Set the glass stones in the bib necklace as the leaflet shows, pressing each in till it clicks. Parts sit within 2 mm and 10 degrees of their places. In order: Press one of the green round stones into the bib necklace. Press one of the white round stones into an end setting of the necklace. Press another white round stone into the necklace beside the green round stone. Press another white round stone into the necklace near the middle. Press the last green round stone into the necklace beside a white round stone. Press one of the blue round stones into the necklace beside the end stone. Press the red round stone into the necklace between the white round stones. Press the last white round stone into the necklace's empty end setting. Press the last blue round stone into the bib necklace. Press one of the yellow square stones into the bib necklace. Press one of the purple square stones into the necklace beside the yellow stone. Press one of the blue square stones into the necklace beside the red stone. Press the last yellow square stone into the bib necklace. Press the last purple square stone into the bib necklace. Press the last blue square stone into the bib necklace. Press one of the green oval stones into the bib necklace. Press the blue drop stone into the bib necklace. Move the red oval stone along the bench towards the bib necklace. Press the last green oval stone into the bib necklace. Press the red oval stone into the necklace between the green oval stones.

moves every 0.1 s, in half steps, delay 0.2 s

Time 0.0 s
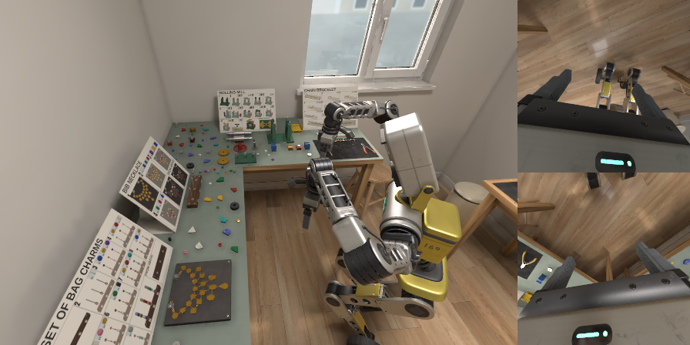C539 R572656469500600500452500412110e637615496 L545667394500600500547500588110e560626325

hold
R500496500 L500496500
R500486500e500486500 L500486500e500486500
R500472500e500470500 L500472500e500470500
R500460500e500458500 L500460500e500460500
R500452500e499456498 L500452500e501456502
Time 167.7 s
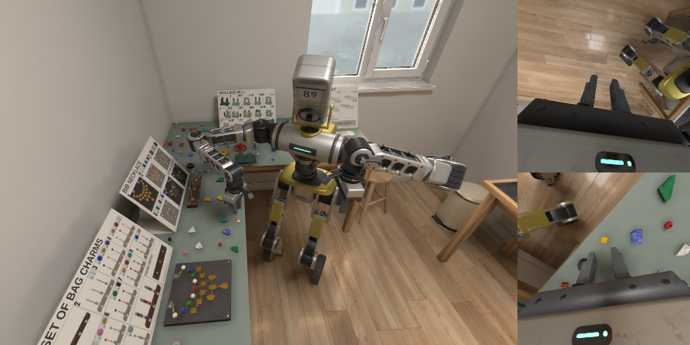C539 R473704432500600501457500410027e427645488 L564645382499600500497500600024e632612384

R499516498500486500500
R500506500
hold
hold
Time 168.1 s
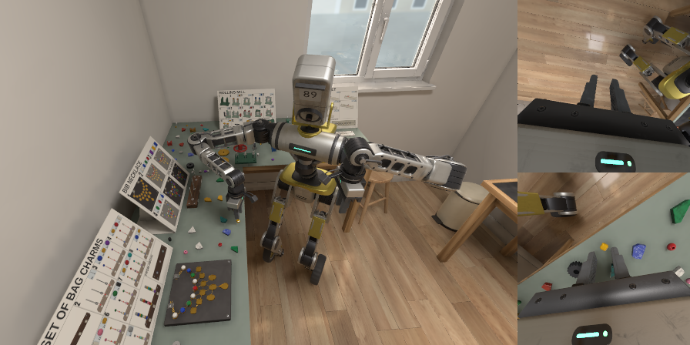C539 R474709431500600500475500403027e428648486 L563645382499600500497500600024e632612384

R498500501500490500497e498492501
R497500502500476500500
R497498500500460500500
R497498500500450500500
R497500500500444500500
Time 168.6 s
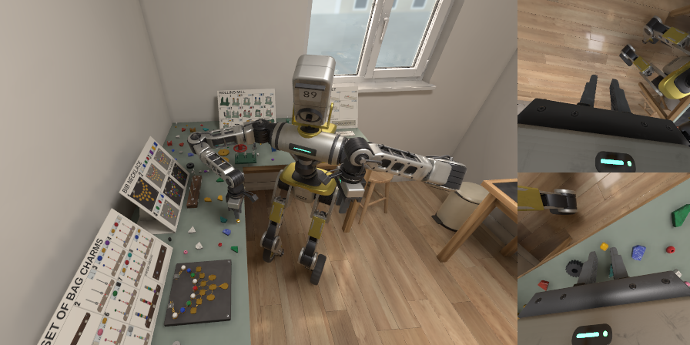C539 R474710432500600500482500402024e428647486 L564645382499600500497500600024e632612384

R497500502500442500500
R498500501500446500500
R498500501499450498500
R498500501499462498500
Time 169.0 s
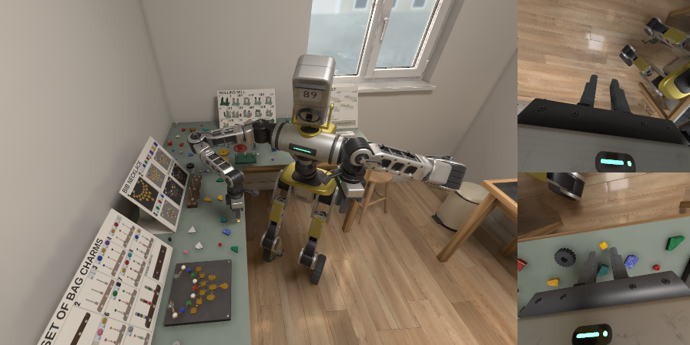C539 R473709432500600500522500402024e428646487 L563645382499600500497500600024e632612384

R498500501500474500500
R500500500500486500500
hold
hold
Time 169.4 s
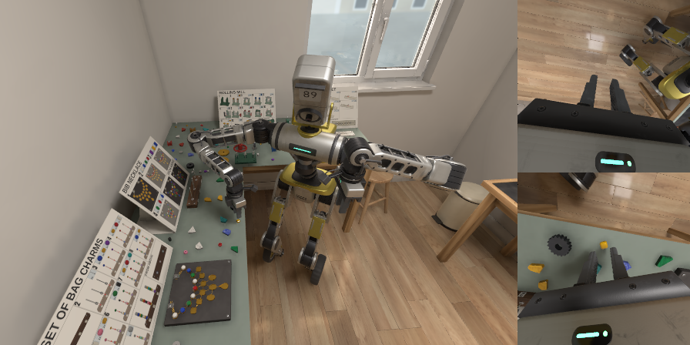C539 R473709432500600500548500413024e427646488 L563645382499600500497500600024e632612384

hold
hold
R499500498
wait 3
R502510499
R500524500
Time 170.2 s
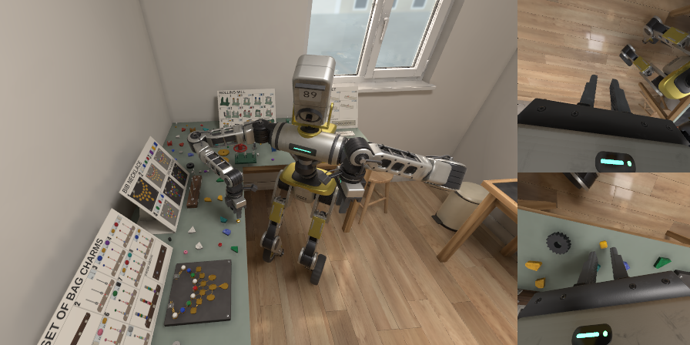C539 R473709432501600500550499414024e427646488 L563645382499600500497500600024e632612384

R500538500501500502500
R501546502e503512490
R501540502
R500526500
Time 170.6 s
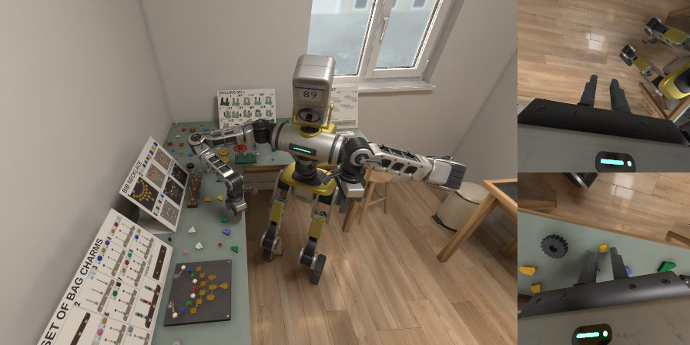C539 R473715432500600500550500414024e428648487 L563645382499600500497500600024e632612384

R500512500
hold
hold
R500500500498500501476
